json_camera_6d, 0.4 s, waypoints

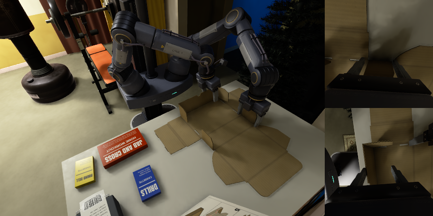R 233 -65 819, 29 63 72, 48 55 -68, 71. L 392 45 766, 9 72 69, 50 57 -65, 83. Base. Camera 611, -9 -72 -69
{"right": {"position": [0.233, -0.065, 0.819], "rotation": [0.828, -0.544, 0.138, 0.478, 0.555, -0.681], "gripper": 0.071}, "left": {"position": [0.392, 0.045, 0.766], "rotation": [0.865, -0.398, 0.306, 0.495, 0.571, -0.655], "gripper": 0.083}, "base": [0.000, 0.000, 0.000]}

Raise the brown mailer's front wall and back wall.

{"right": {"position": [0.232, -0.061, 0.822], "rotation": [0.786, -0.617, 0.043, 0.479, 0.564, -0.673], "gripper": 0.032}, "left": {"position": [0.391, 0.051, 0.775], "rotation": [0.869, -0.393, 0.302, 0.488, 0.575, -0.657], "gripper": 0.084}, "base": [0.000, 0.000, 0.000]}
